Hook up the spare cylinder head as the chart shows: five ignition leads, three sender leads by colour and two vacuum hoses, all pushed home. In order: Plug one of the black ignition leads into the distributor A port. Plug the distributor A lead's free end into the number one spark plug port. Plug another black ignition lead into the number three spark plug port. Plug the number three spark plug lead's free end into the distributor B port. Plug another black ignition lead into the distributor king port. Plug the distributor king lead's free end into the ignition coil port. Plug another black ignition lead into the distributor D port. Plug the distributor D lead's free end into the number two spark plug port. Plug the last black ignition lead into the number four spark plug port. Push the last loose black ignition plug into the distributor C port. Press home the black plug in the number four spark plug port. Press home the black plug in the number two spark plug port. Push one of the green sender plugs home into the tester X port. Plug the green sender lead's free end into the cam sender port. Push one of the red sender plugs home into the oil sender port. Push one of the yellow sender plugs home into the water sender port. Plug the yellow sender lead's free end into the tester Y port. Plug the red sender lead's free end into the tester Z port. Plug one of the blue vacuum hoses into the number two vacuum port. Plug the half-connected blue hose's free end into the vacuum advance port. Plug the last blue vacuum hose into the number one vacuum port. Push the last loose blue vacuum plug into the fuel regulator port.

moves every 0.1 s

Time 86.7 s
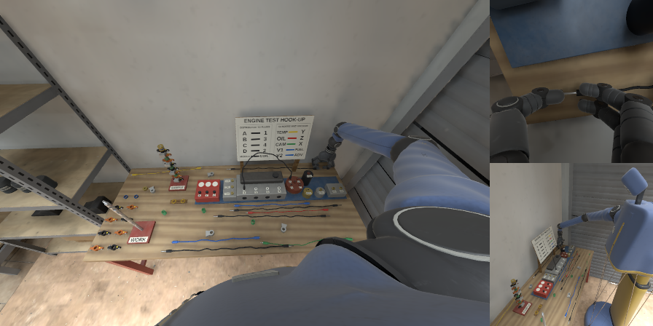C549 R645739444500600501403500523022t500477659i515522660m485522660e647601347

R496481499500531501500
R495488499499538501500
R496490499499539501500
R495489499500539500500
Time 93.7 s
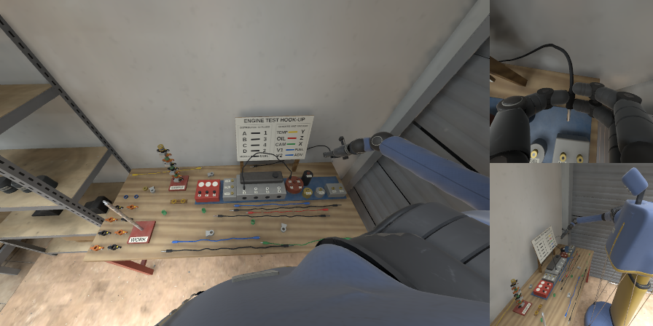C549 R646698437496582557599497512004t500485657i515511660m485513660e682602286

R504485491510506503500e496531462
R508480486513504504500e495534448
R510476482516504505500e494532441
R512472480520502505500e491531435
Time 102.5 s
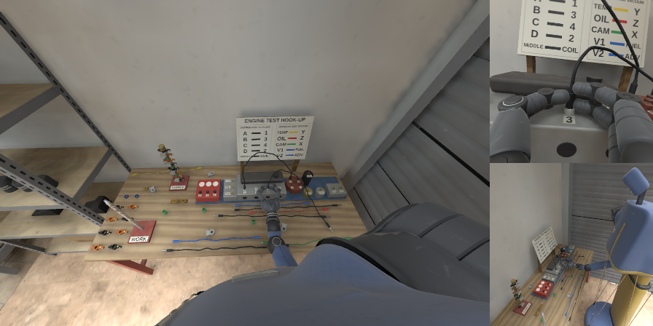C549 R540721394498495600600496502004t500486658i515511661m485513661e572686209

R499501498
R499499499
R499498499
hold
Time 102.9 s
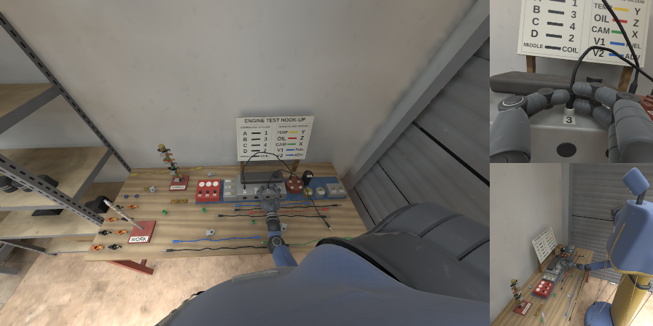C549 R540721394498496600600496502004t500486658i515511661m485513661e572686208

hold
Rt500513492i500488493m500487493
Rt500505496i500497496m500495496
Rt500495500i500507499m500505499
Rt500492501i500510500m500508500
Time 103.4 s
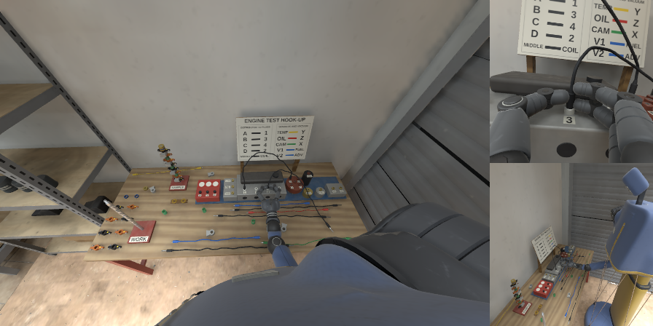C549 R540721393498496600600496502006t500484658i515513660m485514660e572685208

R500499498t500491501i500511500m500509499
Rt500494501i500507501m500506500
Rt500498500i500502500m500502500
hold
hold
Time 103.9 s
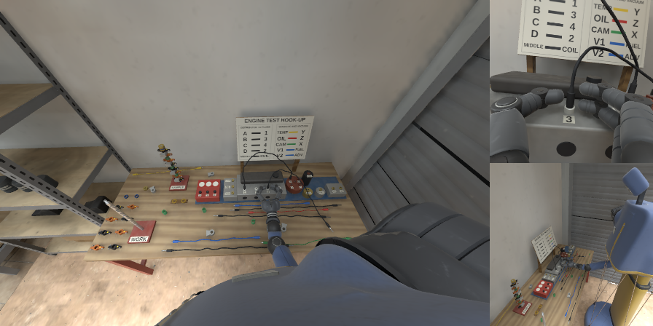C549 R540721393498496600600496502023t500477658i515522660m485522660e572685208

hold
R499498495
R499497488
R500492478
R500484469
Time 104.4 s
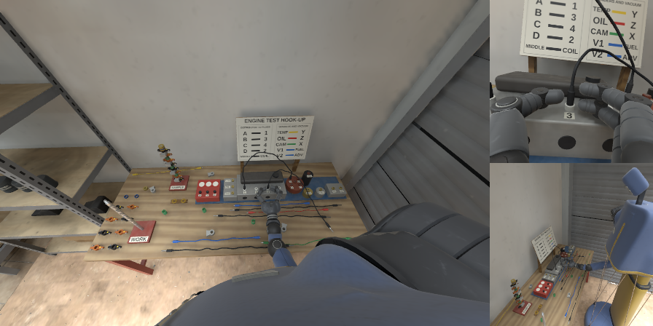C549 R540719389498496600600496502022t500477658i515522660m485522660e573684203

R501477460501500501500e509483463
R501472454501500502500e518479460
R501474458501500503500e519479464
R500481469501500503500e511484473
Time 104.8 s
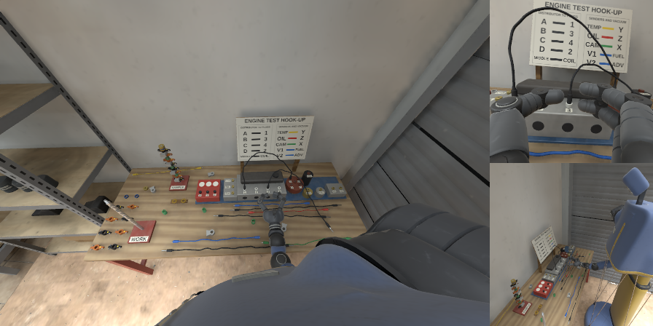C549 R541710372498496600600498502022t500477658i515522660m485522660e578676188

R500489483501500502500
R499495493
hold
hold
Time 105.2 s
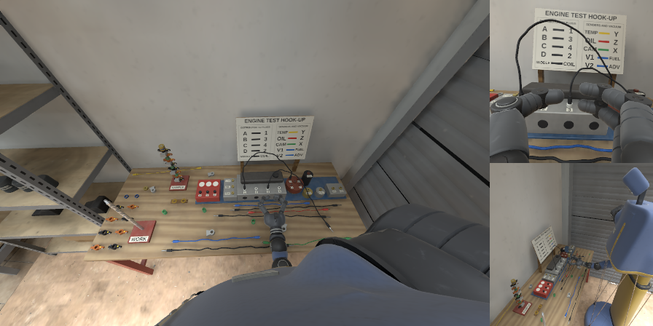C549 R541707367498496600600500502022t500477658i515522660m485522660e579673184

hold
hold
hold
R499500500
hold
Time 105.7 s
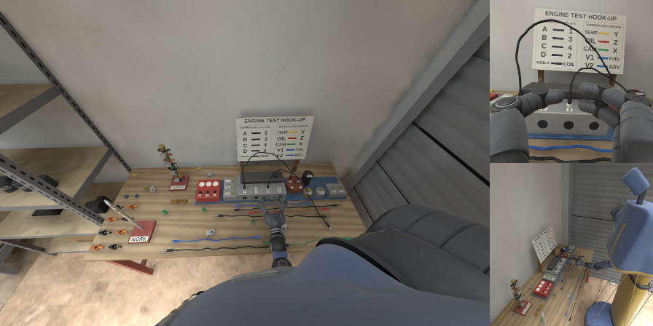C549 R541707367498495600600500502022t500477658i515522660m485522660e579673184

R499500500
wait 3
R499494500e500495500
R499487500e500488500
R499483500e501483500
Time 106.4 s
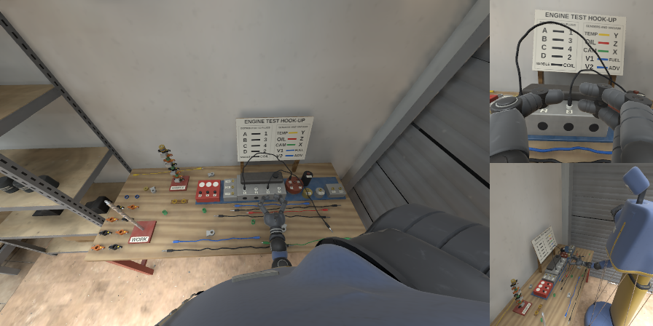C549 R541707367498495600600500502022t500477658i515522660m485522660e579673184

R499486499e501486500
Re501493500
hold
hold
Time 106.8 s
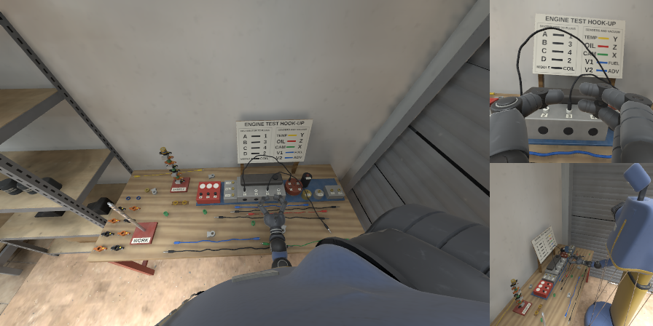C549 R541707367498495600600500502022t500477658i515522660m485522660e579673184

hold
hold
B499503498
B497512490
B494525480
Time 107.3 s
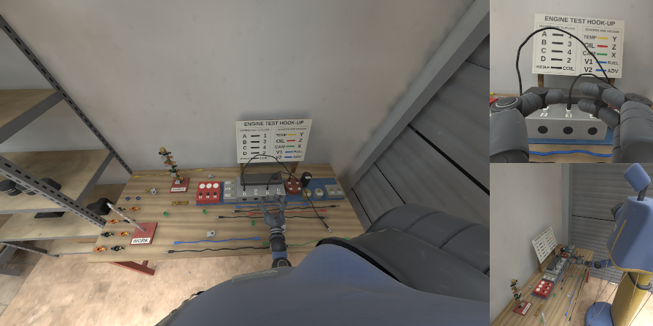C549 R540707367498495600600500502022t500477658i515522660m485522660e577673182

R497497498 B491538469
B489549461
B487557455
B486561451
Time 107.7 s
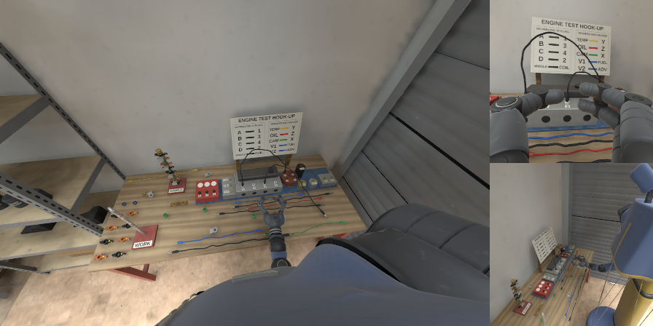C549 R539707367497495600600500503022t500477658i515522660m485522660e574673180

B486561450
B486559452
B487554457
B490545465
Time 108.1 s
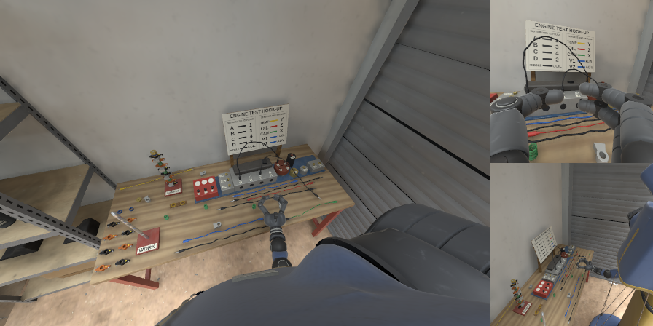C549 R541707368498495600600500502022t500477658i515522660m485522660e580673185

B492533474
B495519485
hold
hold
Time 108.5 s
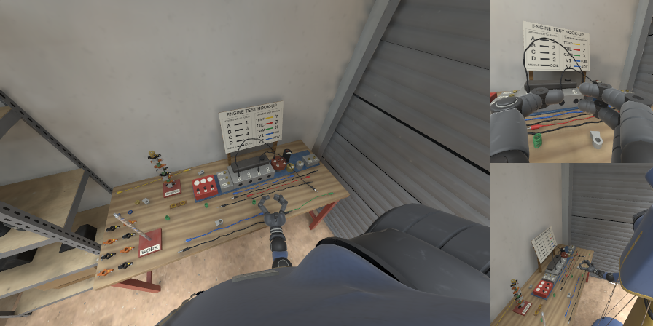C549 R542707368498495600600500502022t500477658i515522660m485522660e581673185

hold
hold
hold
R512503505500497499500
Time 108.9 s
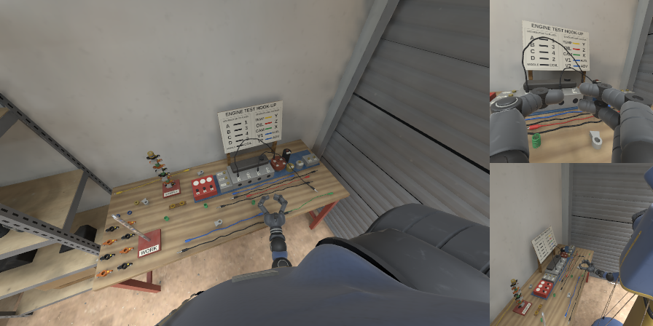C549 R541707367498495600600500502022t500477658i515522660m485522660e579673184

R530510513500493499500
R547516520499490500500
R555519524496488500500
R553517523489488498500e566487524
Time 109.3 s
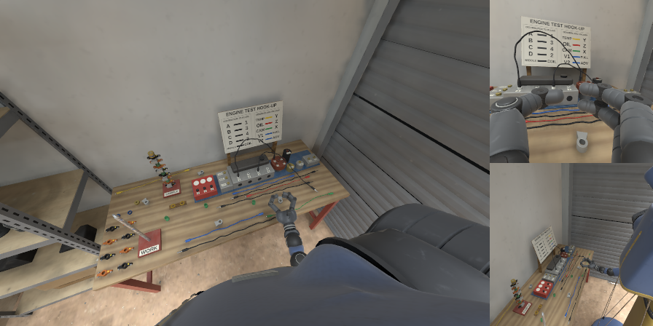C549 R558713375485497599599500515022t500477658i515522660m485522660e600672192

R548513521483489496500
R543510519479490494500
R541509518477491493500e570475532
R539508519476491492500e553481532
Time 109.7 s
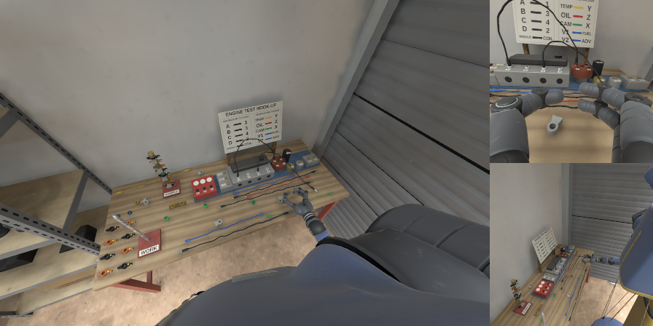C549 R576720383471525592595500530022t500477658i515522660m485522660e627663203

R540509520474491491500e538489538
R541509520473491489500e535492549
R538508518474491489500e544485559
R533507517477492489500e552476567
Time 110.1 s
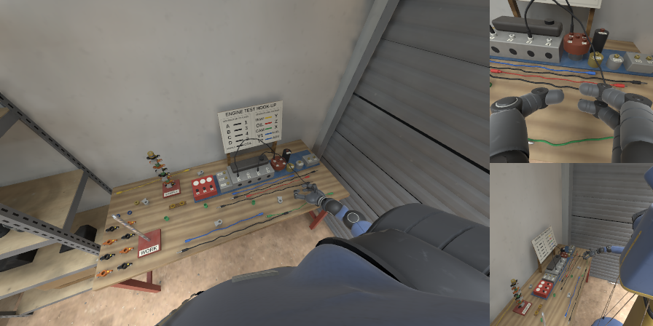C549 R593725390467559573591500542022t500477658i515522660m485522660e642659220

R530507516478493489500
R529507516478493488500
R528507516478493488500
R527507515479493488500
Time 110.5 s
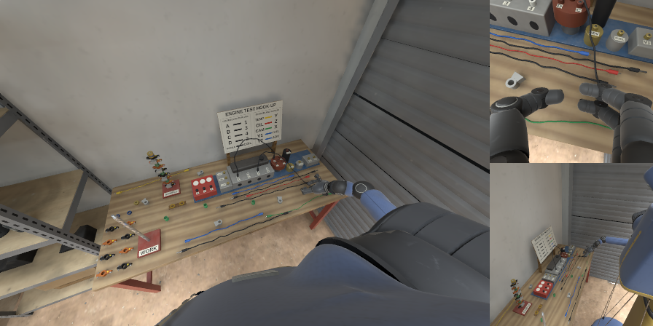C549 R605730396472582549586499551022t500477658i515522660m485522660e660647249

R525508514480493488500
R523507513481494488500e515468579
R521507511483495489500e509470573
R519507510485495490500e503474564
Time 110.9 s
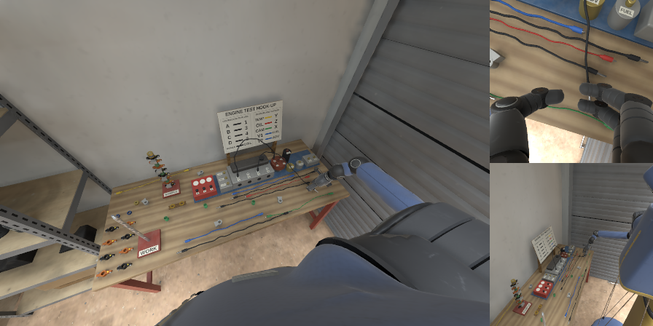C549 R616734401484596525582499558022t500477658i515522660m485522660e667634278

R517508508486495491500e495483556
R517507508487496491500
R515507508488496491500e485496546
R513507507490496492500e487493543
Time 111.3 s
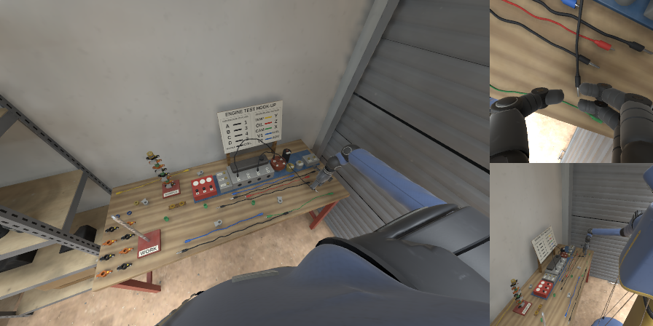C549 R624738404495600507578500563022t500477658i515522660m485522660e664629298

R509504505493497494500e491492533
R504501501e494496518
R500499499499500499500
R499498498
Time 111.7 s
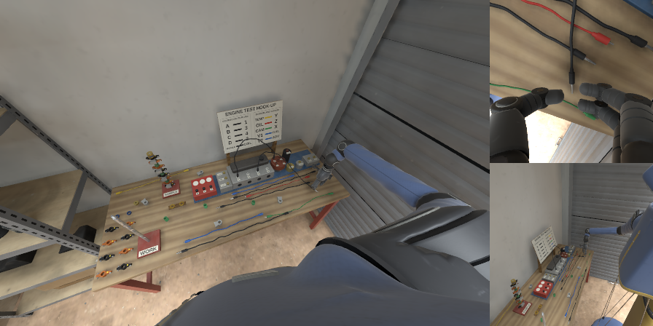C549 R627739405500600500576500565022t500477658i515522660m485522660e662626306

hold
hold
hold
R499498498
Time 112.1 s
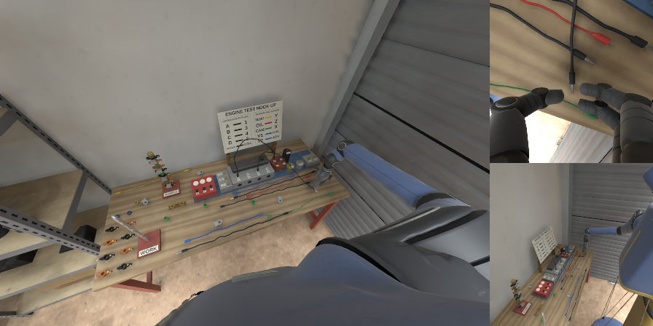C549 R627740405500600500576500565022t500477658i515522660m485522660e662627306

hold
hold
hold
R497507502501497501500
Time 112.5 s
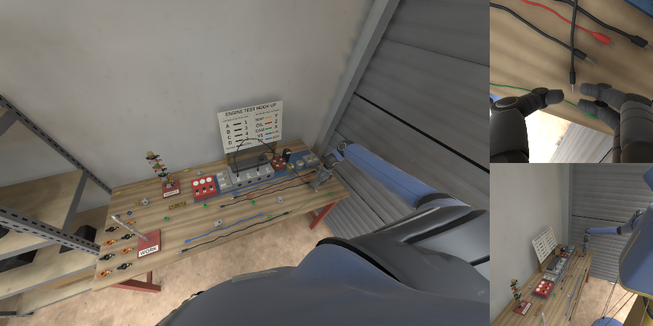C549 R627739405500600500576500565022t500477658i515522660m485522660e662627306

R495517505503495503500
R493526507504494504500
R494527507504494503500
R494524504503496502500
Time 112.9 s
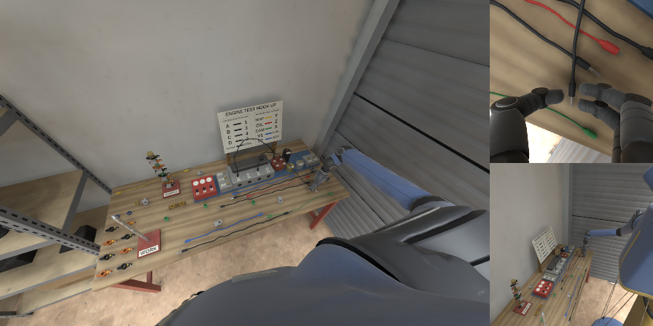C549 R625749408496600504570501571022t500477658i515522660m485522660e659631305

R497518502
R498511499
R499506499
R500502499501500500500
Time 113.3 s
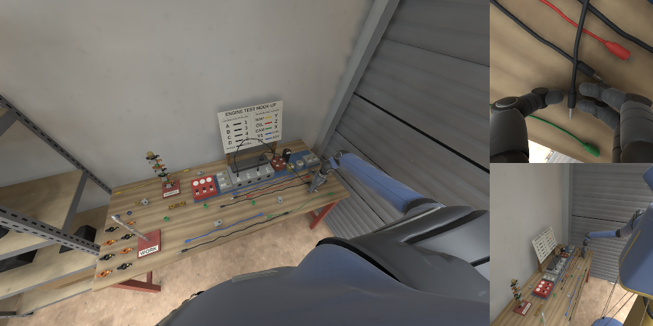C549 R624756409495600505570500572022t500477658i515522660m485521660e657634305

hold
R499499498
hold
Rt500505500i500496500m500497501
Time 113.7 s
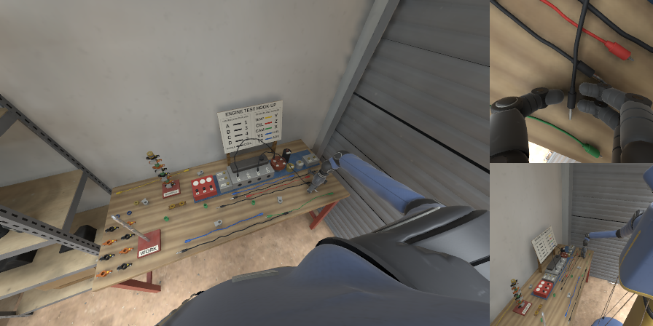C549 R624756409495600505569500572022t500477658i515522660m485521659e657634305

R499499499t500506500i500495500m500496501
R499498499i500495500
Rt500504500i500495500m500496501
Ri500495500m500496501
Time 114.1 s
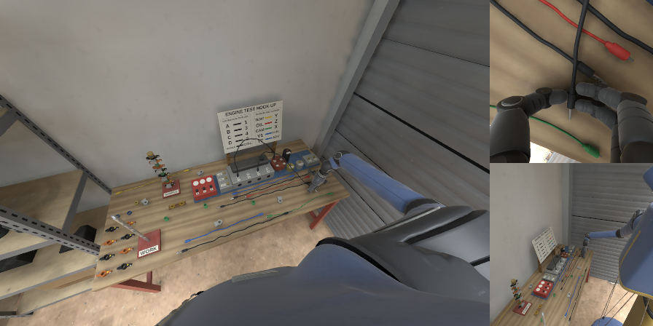C549 R624756409495600505569500572011t500483659i515516660m485517660e657634305

Rt500503500i500495500m500495500
Rt500498500i500495500m500501500
Rt500503498i500497498m500497499
R499499499t500509494i500492495m500492496
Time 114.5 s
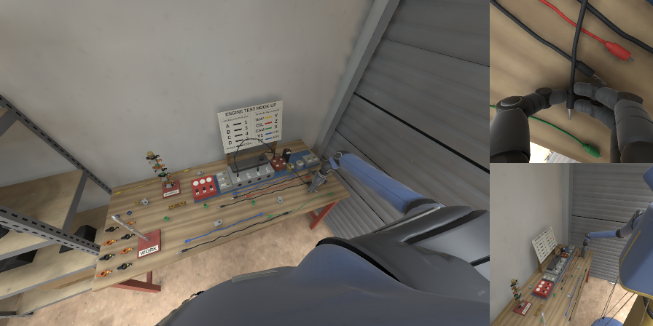C549 R624756409495600505569500572008t500483659i515512660m485515660e657634305

Rt500516491i500489493m500488494
R499497499t500516491i500488493m500487494
R500492499
R500483498
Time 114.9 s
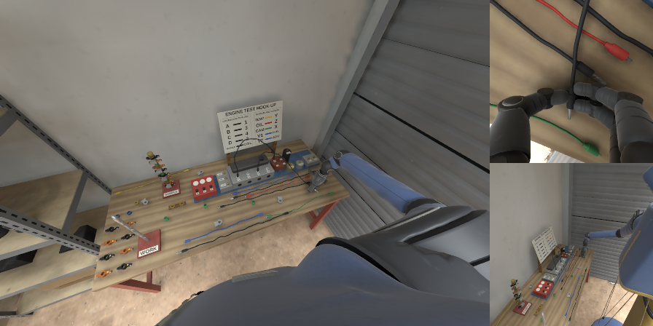C549 R624754409495600506570500572005t500485658i515512659m485514660e657634305

R500469499501500500500i500487493
R498456502502501502500
R496448510506503505500
R492446518510504508500
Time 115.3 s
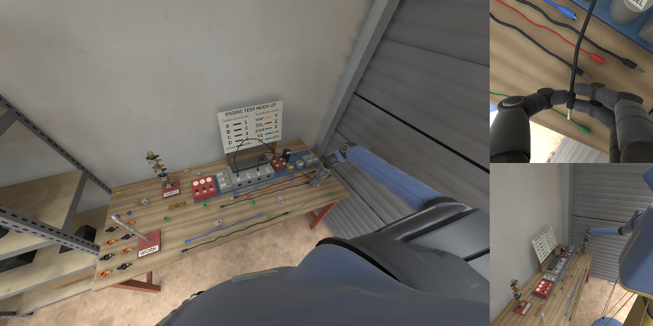C549 R623736412491599512572498570005t500485658i515512659m485514660e664627302

R490445524514505511500
R489445527516506513500
R489444529516507514500
R489445529516507513500
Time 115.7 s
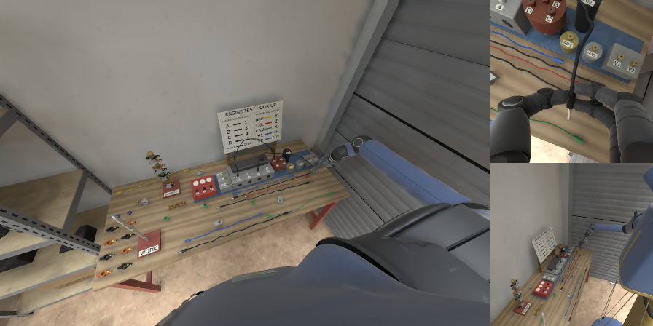C549 R618716423478593531577497564005t500485658i515512659m485514660e671621294

R488446529517507513500
R488446528518507513500
R487446527518507513500
R487445527518507513500
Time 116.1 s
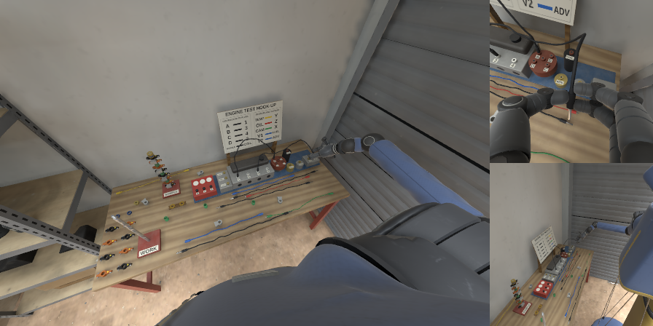C549 R613691437467575557584497553005t500485658i515512659m485514660e672624285

R484447527518506512500e488526483
R482447526518506511500e485527487
R480447525519506510500e481531489
R479447524519505510500
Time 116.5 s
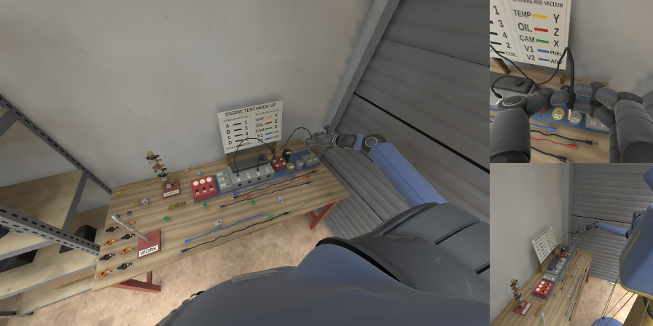C549 R605669449462554575589498546005t500485658i515512659m485514660e667634279

R477447523519505510500
R476447523519505509500
R475449522520505508500e467535503
R474448522520505509500e464534507
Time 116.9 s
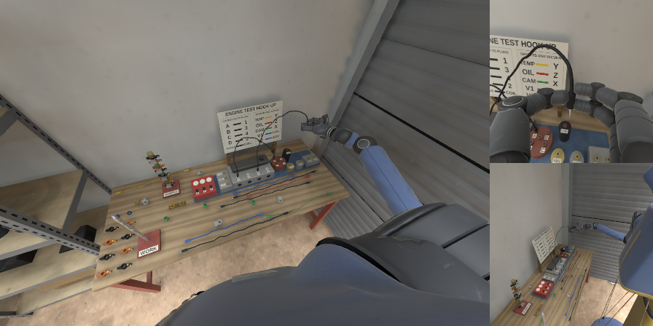C549 R595646460462528588592498540005t500485658i515512660m485514660e656648280

R473448523520505509500e459536512
R474454522519505509500e455536514
R477485513515503507500e460533504
R481521501510500504500
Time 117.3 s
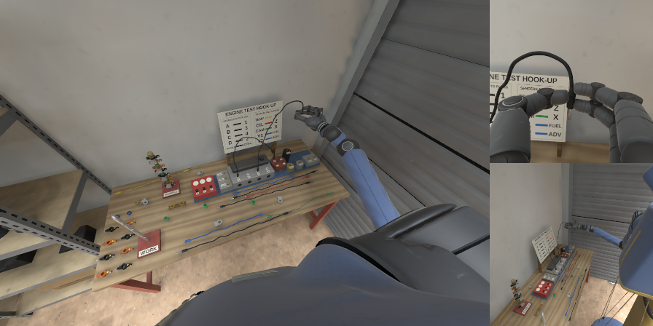C549 R586634467465504594594499535005t500485658i515512660m485514660e641660284

R487549491506498502500
R490560487503496501500
R490565485501495501500e488512481
R490565485500495501500e491509484
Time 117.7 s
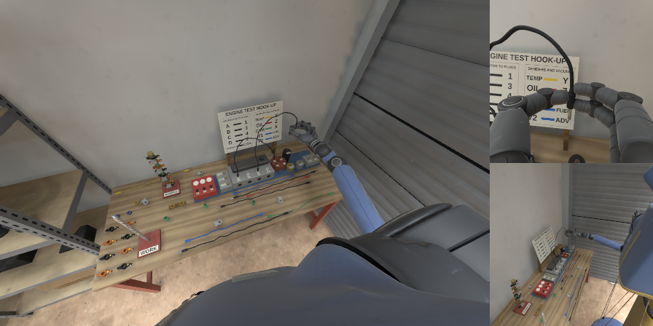C549 R582656463460500592592500540005t500485658i515512660m485514660e633668276

R490566484500496500500e491509487
R490565485500496500500e490508490
R491565485500496500500
R491563488500496500500
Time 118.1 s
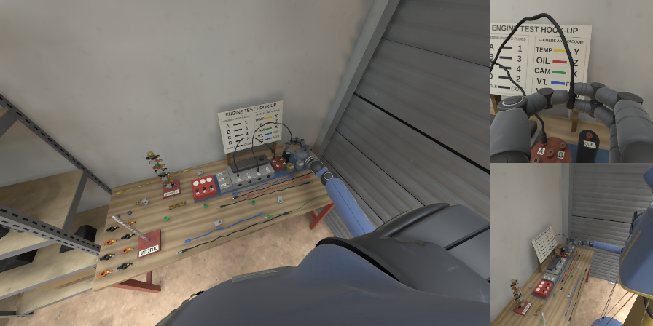C549 R578688456454500589589500546005t500485658i515512660m485514660e629672271

R490560494500496499500
R490553503500497498500
R487540513501499497500
R485525521501500497500
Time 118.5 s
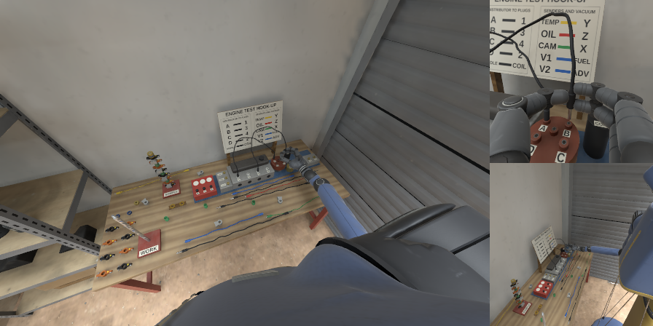C549 R573708459451499587587497549005t500485658i515512660m485514660e622675276

R487513519500500497500
R492507512500500498500e496498518
R497502504
hold
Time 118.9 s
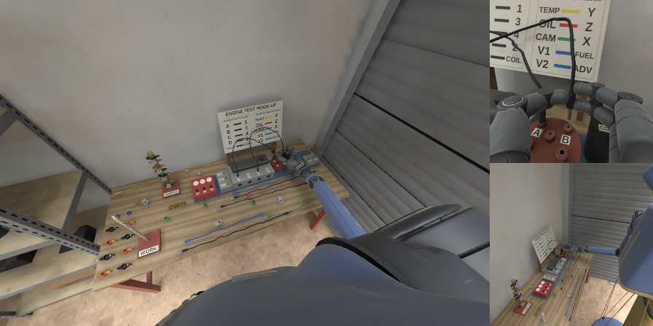C549 R570712464451500587587495549005t500485658i515512660m485514660e619675283

hold
hold
hold
hold
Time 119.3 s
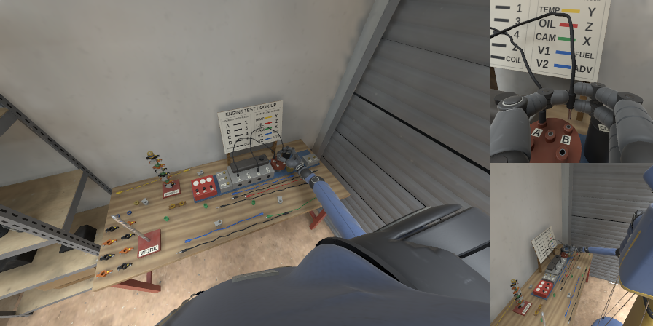C549 R570712464451500587587495549005t500485658i515512660m485514660e619675283

hold
hold
hold
hold
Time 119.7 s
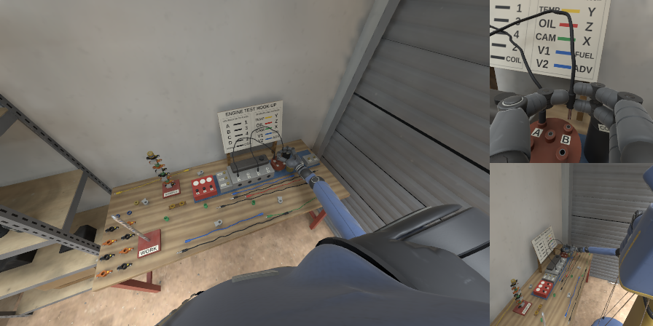C549 R570712464451500587587495549005t500485658i515512660m485514660e619675283

R501505499498500500500
R502511499497500500500
R501509500
R500503500
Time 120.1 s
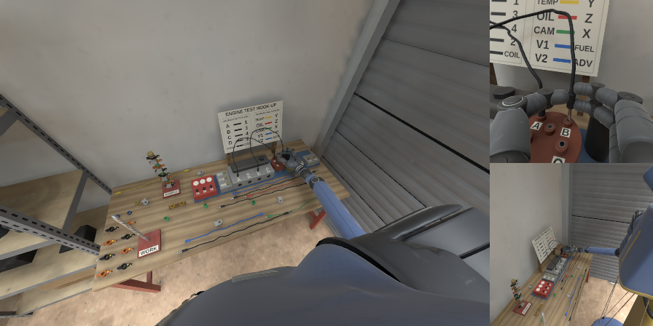C549 R571716464451502587587496549005t500485658i515512660m485514660e619675284

R499501500
R498503500
R498505500
R500507499
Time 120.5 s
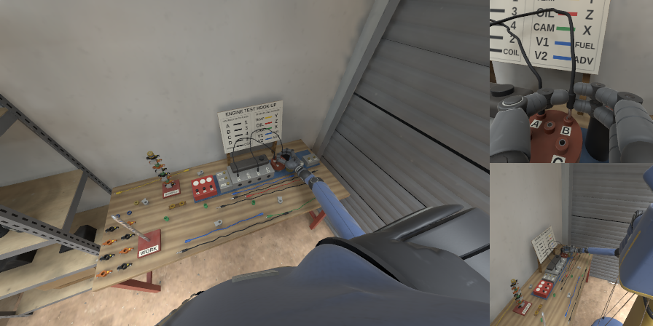C549 R571718465451502587587496549005t500485658i515512659m485514660e618675285

hold
hold
hold
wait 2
R499502499
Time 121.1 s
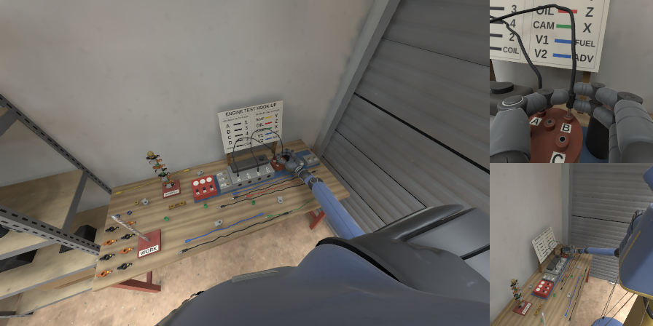C549 R571719465451502587587497549005t500485658i515512659m485514660e617675285

R499506499
R500509498499500499500
R500512498499500499500
R500514498
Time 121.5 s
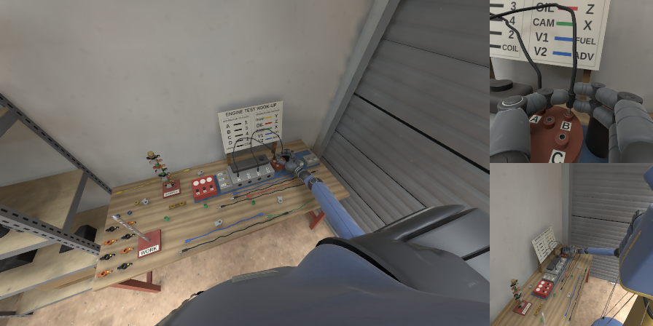C549 R571721466451503587587496549005t500485658i515512660m485513660e617675287

R500515497
R501512496t500515491m500487494
R501511496
R500509496
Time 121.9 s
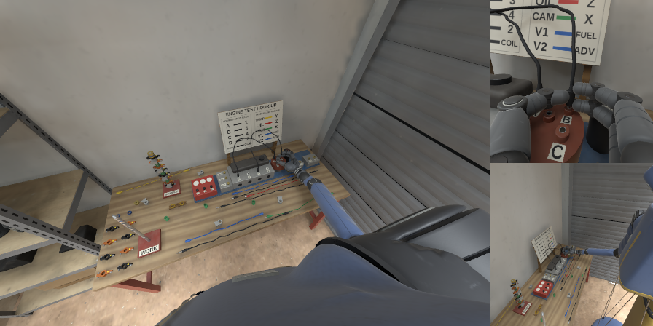C549 R571724466451503587587496549004t500485658i515511660m485512660e616676288

hold
R500501497
R500498497
hold
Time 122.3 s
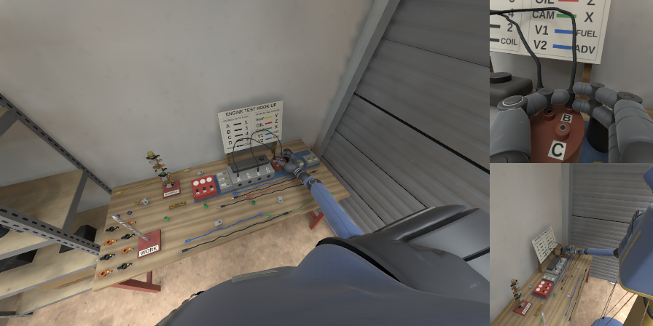C549 R571725465451503587587496549004t500485658i515511660m485513660e616676287

hold
Rt500516491i500487493m500488493
Rt500511493i500491495m500492495
R500498498t500503498i500499498m500499498
Rt500496500i500505500m500504500
Rt500496500i500506500m500505500
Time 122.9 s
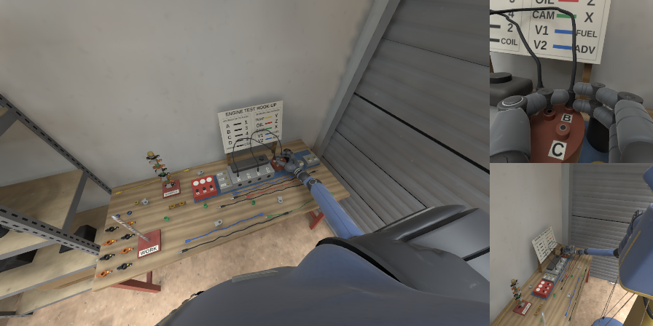C549 R571724465451503587587496549007t500484658i515513660m485514660e616676287

Rt500496500i500506500
Ri500503500
Rt500499500
hold
hold
